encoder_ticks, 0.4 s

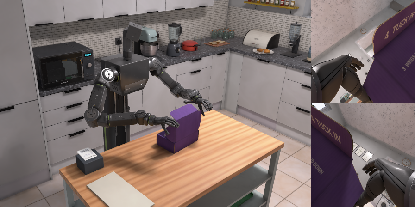R joints 38 48 -51 109 -13 -26 71, 616 -141 202, 71 29 -64, 59 25 77, 73, tips 6 -4 103, 18 82 105, 3 81 106, -10 82 103, -23 82 89. L joints 20 37 -23 108 23 -24 19, 616 173 202, 71 -28 -65, -59 25 -76, 74, tips 6 5 103, 18 -81 106, 3 -82 105, -11 -82 102, -23 -82 89. Torso joints 794. Base. Camera 1665 -1339 1107, -64 64 -42, 70 71 1
2475,2595,1469,3285,1896,1748,2852,73,6,-4,103,18,82,105,3,81,106,-10,82,103,-23,82,89,2279,2464,1792,3279,2309,1773,2261,74,6,5,103,18,-81,106,3,-82,105,-11,-82,102,-23,-82,89,794,0,0,2048

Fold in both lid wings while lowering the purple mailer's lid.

2425,2546,1468,3361,1845,1653,2835,72,19,-2,105,18,82,105,4,82,105,-11,82,102,-23,82,89,2207,2375,1813,3364,2202,1707,2267,70,19,1,105,18,-81,106,4,-81,105,-11,-82,102,-23,-82,89,794,0,0,2048
